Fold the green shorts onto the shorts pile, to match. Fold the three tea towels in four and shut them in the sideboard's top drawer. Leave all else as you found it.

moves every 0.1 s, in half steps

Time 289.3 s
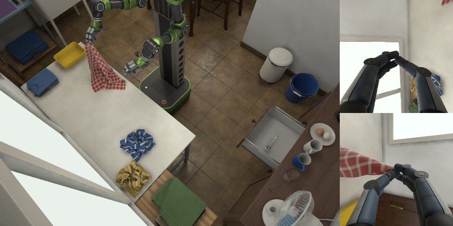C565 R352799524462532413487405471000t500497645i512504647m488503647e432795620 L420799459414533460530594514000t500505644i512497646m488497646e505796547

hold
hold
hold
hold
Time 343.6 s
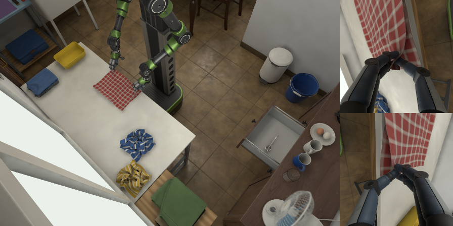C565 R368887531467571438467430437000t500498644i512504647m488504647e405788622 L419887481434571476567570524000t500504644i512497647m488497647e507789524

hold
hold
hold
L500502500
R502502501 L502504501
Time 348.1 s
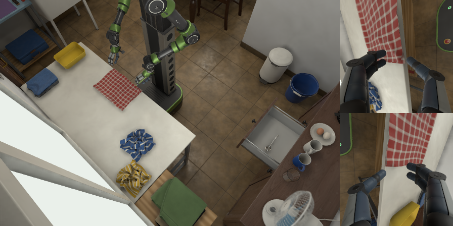C565 R371878540473577443470437429045t500468646i512530647m488531647e411783628 L428880492440576474564565540045t500532646i512470647m488470647e522782517

R512510532527480490500 L490496526517466498500t500502500i500498500m500498500
R507512525525480489500t500498500i500502500m500502500 L482498527518466501500t500502500i500498500m500498500
R498510515524480491500 L474500529519466499500
R490508506523480492500t500498500i500502500m500502500 L468500532521466500500t500502500i500498500m500498500
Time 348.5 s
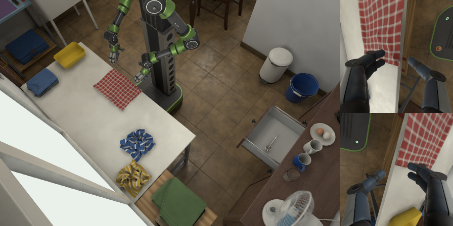C565 R373880544484586452475450417049t500467646i512532647m488533647e413784624 L426879496446579470555560559049t500534646i512468646m488468647e522783508

R484508500522480494500m500501500 L463502536521466500500
R477506492521482496500t500498500i500502500m500502500 L459502539522468499500i500498500m500498500
R474504490520482498500m500501500 L459502543523468497500t500501500
R469504487520484498500i500502500m500502500 L459502548524468498500t500501500i500498500
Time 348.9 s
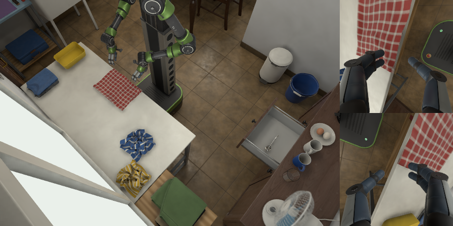C565 R370881544491592462484461409052t500465646i512534647m488534647e412788617 L420880502453583470542551575052t500535646i512466646m488466647e516787502

R466504487520484498500t500499500m500501500 L458502552525470496500m500499500
R463502484518484497500t500499500m500501500 L457502554526470494500t500502500m500498500
R462500483518486497500i500501500m500501500 L457502558525470493500
R460500482520486498500t500498500i500502500m500502500 L459502559526472492500i500499500
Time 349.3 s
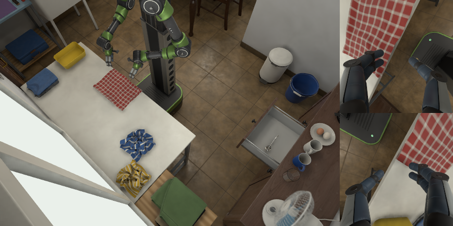C565 R364882542496596471492471405054t500464646i512535647m488535647e408793609 L413880511460588474528539588055t500537646i512465646m488465647e508790498

R460500482520488498500 L460502562526472492500
R460500482520488498500 L460500562527472490500t500501500i500498500m500499500
R460498482520488498500 L462500566528472488500
R460496482520488498500t500499500i500501500m500501500 L462500566526474487500t500502500m500498500
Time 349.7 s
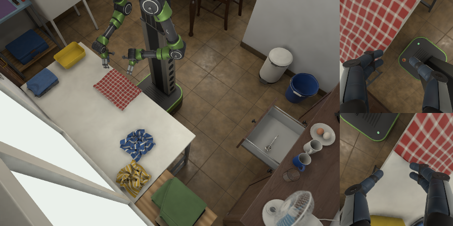C565 R357882539499598482499482402057t500462646i512536647m488536646e403796599 L406881522469593481515524596057t500537646i512464646m488464647e500794498

R462494483518488497500 L465500570527474485500t500501500m500499500
R462494483518490497500t500499500i500501500m500501500 L466498568525474484500t500501500i500499500m500499500
R463494484518490497500m500501500 L469496565525476484500m500499500
R468494484518492497500 L472496560522478485500
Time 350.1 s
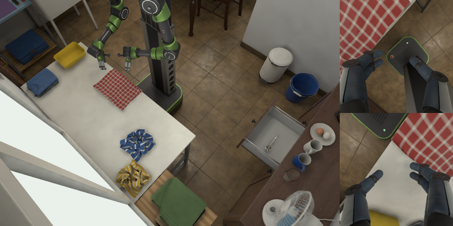C565 R351881536502600493505493400058t500462646i512537647m488537646e397798590 L401881533479597491501509600058t500538646i512463646m488463646e490796499

R475494488515494497500 L477496549519484488500
R483494490510496499500 L484498537512488491500
L492496523507492495500
R497496498503498499500 L497498512
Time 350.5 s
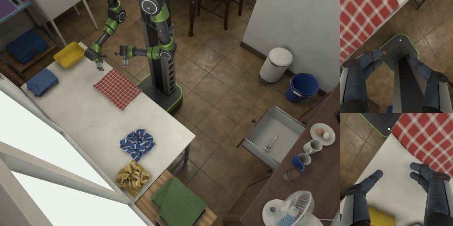C565 R347881534503600500508500400058t500462646i512537647m488537646e393799584 L397880540486599498493501600059t500538646i512463646m488462646e485798500

hold
hold
hold
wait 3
R503500502 L504500500
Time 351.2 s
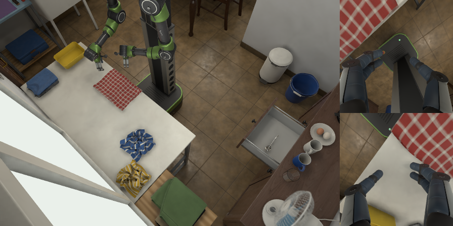C565 R347880534504600501508500400058t500462646i512537647m488537646e393799584 L397880541486599499492500600059t500538646i512463646m488462646e485798500

hold
hold
hold
hold
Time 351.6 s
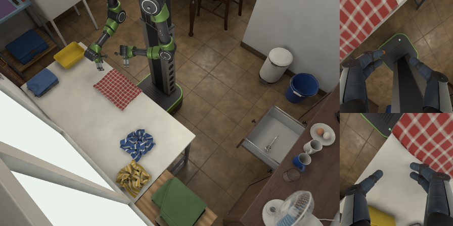C565 R347880534504600501508500400058t500462646i512537647m488537646e393799584 L397880541486599499492500600059t500538646i512463646m488462646e485798500

B501499506
B502497517
B504495529
B506493540
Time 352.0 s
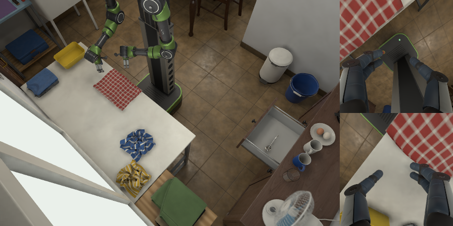C565 R347880529503600501514500401058t500462646i512537647m488537646e390799582 L397880538486599498486500599059t500538646i512463646m488462646e486798502

B508491551
B509489560
B510488566
B511488572
